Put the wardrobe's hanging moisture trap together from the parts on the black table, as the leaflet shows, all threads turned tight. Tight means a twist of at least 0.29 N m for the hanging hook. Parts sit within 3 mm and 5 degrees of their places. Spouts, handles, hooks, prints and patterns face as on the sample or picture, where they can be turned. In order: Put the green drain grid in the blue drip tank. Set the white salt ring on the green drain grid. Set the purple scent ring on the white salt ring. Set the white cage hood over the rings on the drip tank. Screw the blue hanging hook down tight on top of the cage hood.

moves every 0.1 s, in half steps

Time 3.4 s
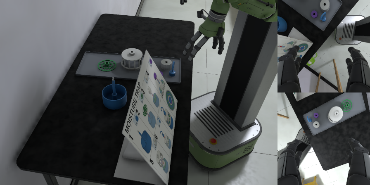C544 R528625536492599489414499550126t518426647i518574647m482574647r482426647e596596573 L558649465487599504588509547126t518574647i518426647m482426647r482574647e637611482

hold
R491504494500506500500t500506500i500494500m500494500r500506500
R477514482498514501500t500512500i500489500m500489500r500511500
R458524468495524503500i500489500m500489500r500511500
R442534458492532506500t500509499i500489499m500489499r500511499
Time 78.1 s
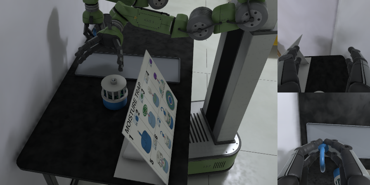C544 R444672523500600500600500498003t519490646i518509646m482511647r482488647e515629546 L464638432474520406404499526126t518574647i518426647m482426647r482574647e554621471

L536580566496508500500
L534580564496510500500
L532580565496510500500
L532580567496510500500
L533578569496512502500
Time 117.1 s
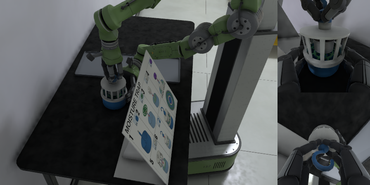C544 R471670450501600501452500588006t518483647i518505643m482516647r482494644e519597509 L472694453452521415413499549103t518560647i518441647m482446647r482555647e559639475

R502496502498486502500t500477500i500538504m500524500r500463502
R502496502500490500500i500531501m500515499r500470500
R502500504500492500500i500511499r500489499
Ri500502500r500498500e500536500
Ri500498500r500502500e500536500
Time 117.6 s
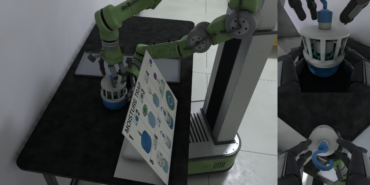C544 R471670450500600501444499583066t518460647i518542646m482539647r482458646e520598509 L472694453454521414412499547103t518561647i518441647m482446647r482555647e558639476

R502498502500500500500
Re496526499
Ri500499500
hold
R502496502 Lt500491501i500517501m500516500r500483501
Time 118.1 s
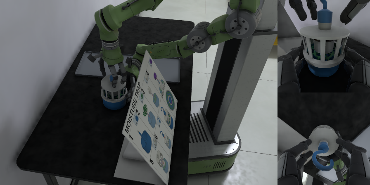C544 R471670450500600501444499583064t518460647i518540647m482540646r482459646e520599509 L472694453454521414412499547103t518561647i518441647m482446647r482555647e558639476

R502486502 Lt500497501i500506501m500505501r500494501
R502476502 Lt500501500i500499500m500499500r500501500
R502470504 Lt500501500r500501500
R500466504 Lt500501500i500498500m500498500r500501500
R500456502 Lt500502500i500498500m500498500r500502500
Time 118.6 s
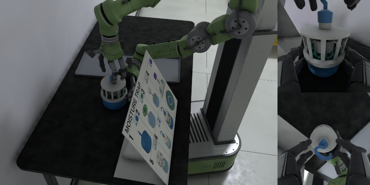C544 R471664450500600501444499583064t518460647i518540647m482540646r482459646e520597509 L472694453454521414412499547107t518563647i518439647m482444647r482557647e558639476

R502444502 Lt500505500i500494500m500493500r500507500
R502436502 Lt500509500i500489500m500487500r500513500
R507438507 Lt500509500i500489500m500485500r500515500
R521446524 L508498513t500506499m500489499
R535458540 L515496526
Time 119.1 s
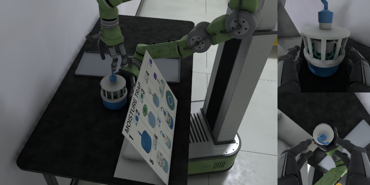C544 R472649452500600500444500583064t518460647i518540647m482540646r482459646e522589511 L473694454454521414412499547126t518573647i518427647m482428647r482573647e558639476

R536472544 L523494543r500501500
R529486537 L529492555
R517496520 L532486561498498500500
R507500507 L532482563
L532474561
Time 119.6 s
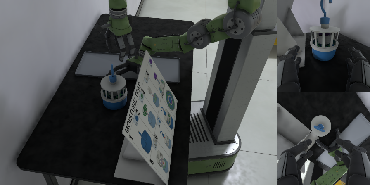C544 R478645459500600500444500583064t518460647i518540647m482540646r482459646e527591518 L480691468454520413411500547126t518574646i518426647m482426647r482574647e559637480

L529468557
L526472545
L518478532
R502498502 L510486515
L503494506
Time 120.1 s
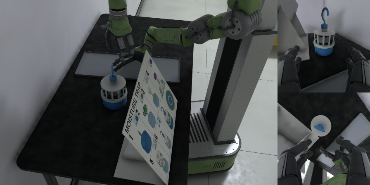C544 R478645459500600501444499583064t518460647i518540647m482540646r482459646e527591517 L486685478454520413411500546126t518574646i518426647m482426647r482574647e560635483

hold
hold
hold
hold
hold
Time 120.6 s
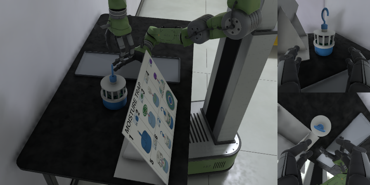C544 R478645459500600501444499583064t518460647i518540647m482540646r482459646e527591517 L486685478455520413411500546126t518574646i518426647m482426647r482574647e560634484

hold
hold
hold
hold
hold
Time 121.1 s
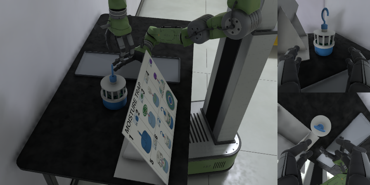C544 R478645459500600501444499583064t518460647i518540647m482540646r482459646e527591517 L486685478455520413411500546126t518574646i518426647m482426647r482574647e560634484

done
